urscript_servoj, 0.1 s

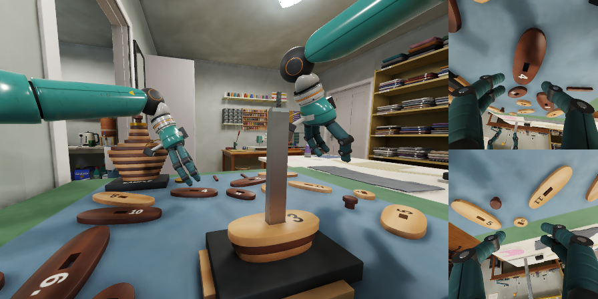R joints 130 56 -112 87 93 -88 49, 581 -279 994, 14 -50 -86, 99 8 11, 58, tips 0 -38 145, 12 37 147, -12 37 146. L joints 89 45 -50 67 -80 83 43, 607 85 927, -4 -50 -87, 99 8 -9, 60, tips 0 39 146, 12 -38 147, -12 -38 147. Torso joints 434. Base. Head 0 5. Camera 195 0 1035, 100 0 -9, 0 -100 0
servoj([2.2759, 0.9724, -1.9619, 1.5226, 1.6149, -1.5419, 0.8604]) # right
rq_move(138) # right
set_thumb([0.000, -0.038, 0.145]) # right
set_index([0.012, 0.037, 0.147]) # right
set_middle([-0.012, 0.037, 0.146]) # right
servoj([1.5552, 0.7820, -0.8803, 1.1611, -1.4040, 1.4466, 0.7568]) # left
rq_move(134) # left
set_thumb([0.000, 0.039, 0.146]) # left
set_index([0.012, -0.038, 0.147]) # left
set_middle([-0.012, -0.038, 0.147]) # left
set_torso([0.434])
set_base([0.000, 0.000, 0.0000])
set_head([-0.0003, 0.0874])

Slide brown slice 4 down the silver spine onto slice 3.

servoj([2.2763, 0.9714, -1.9618, 1.5228, 1.6149, -1.5422, 0.8610]) # right
servoj([1.5493, 0.7801, -0.8820, 1.1602, -1.4065, 1.4411, 0.7531]) # left
rq_move(132) # left
set_head([-0.0003, 0.0903])
